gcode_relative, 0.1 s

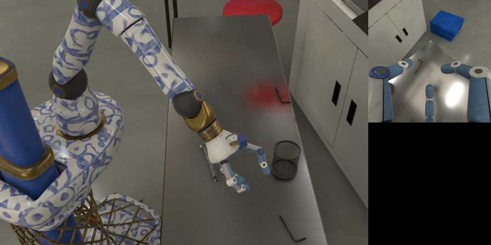R 38 -602 993, -6 -71 -70, -74 50 -44, 59, tips 0 -47 147, 29 16 135, -28 16 135. Camera -619 -870 1855, 60 42 -68, 52 -85 -5

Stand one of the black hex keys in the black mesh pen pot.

G91 G1 X11.2 Y-13.3 Z-14.2 A-1.0 B-2.8 C-5.8 S38.7
M100 (thumb) 0.0 3.6 -3.6
M100 (index) -2.3 -1.4 0.0
M100 (middle) 2.3 -1.4 0.0
